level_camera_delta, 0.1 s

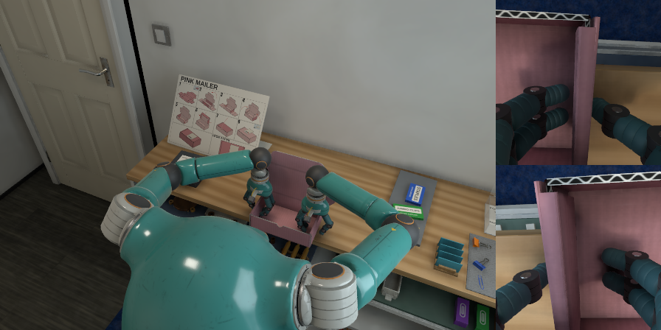R 210 1049 886, 4 100 -2, -91 4 42, 41, tips 0 -29 145, 12 28 147, -12 29 147. L 27 1042 971, -1 100 0, -90 -1 43, 15, tips 0 16 144, 12 -16 145, -12 -16 145. Base. Camera 1890, -1 65 76, 100 1 0

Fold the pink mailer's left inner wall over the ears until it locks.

R500510498498500499508t500500500i500510502m500505501 L500498501500500500506t500504501i500497501m500497501 B500500500
